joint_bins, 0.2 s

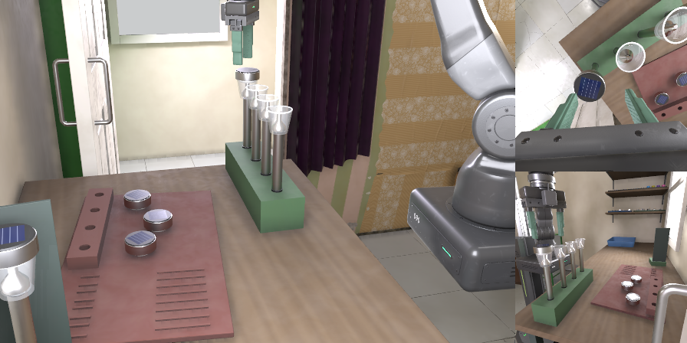R joints 35 37 62 0 81 -13, 484 -384 295, -1 0 -100, 39 92 0, 70. Torso joints 455. Camera 629 818 527, -14 -91 -39, -99 14 1

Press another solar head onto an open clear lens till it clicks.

113 129 131 128 124 143 163 128
